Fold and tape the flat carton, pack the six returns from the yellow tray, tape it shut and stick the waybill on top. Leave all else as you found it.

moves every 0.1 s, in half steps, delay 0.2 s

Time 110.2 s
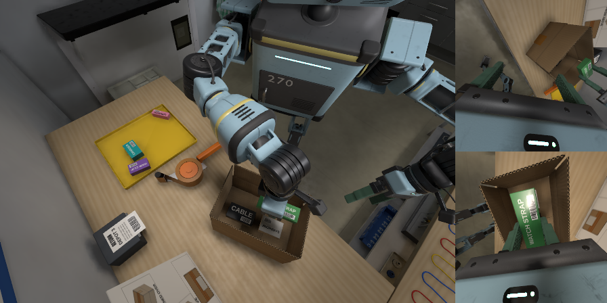C558 R533642288512599495460500408039e485590355 L590639294453588493413453489108e680612332

R498500499
hold
R500504500
R498524499
R496552499
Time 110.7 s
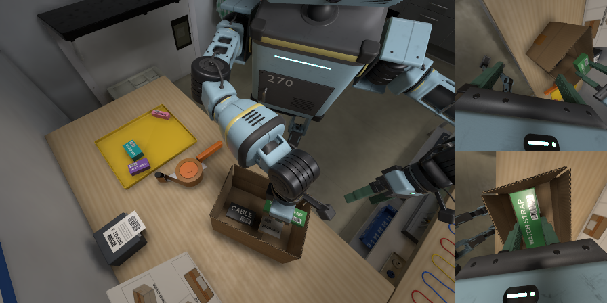C558 R535643287513599494460500408039e486591355 L589639294453588493413453489108e680612332

R496586499
R496610499
R500624500
R500624500
R500610500
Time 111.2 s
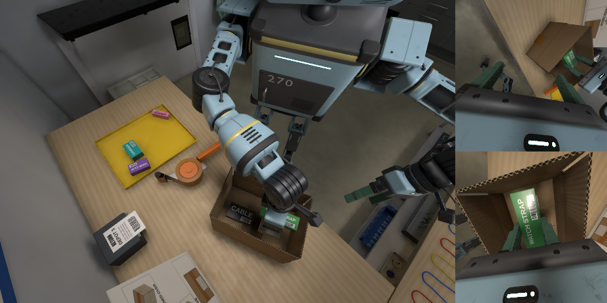C558 R534667287513599495460500409039e486603354 L589639294453588493413453489108e680612332

R502590501
R502558501
R500534500
R498514499
hold
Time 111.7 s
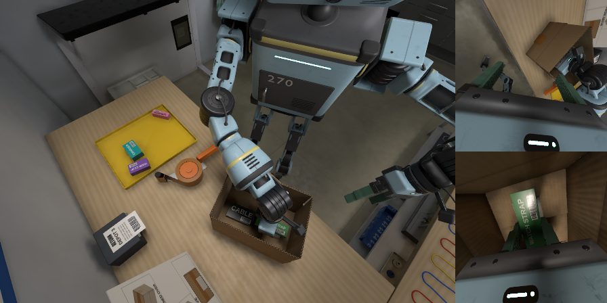C558 R534687287513599495460500409039e489615354 L589639294453588493413453489108e680612332

hold
hold
R500500500
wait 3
R500502500500500500519
hold
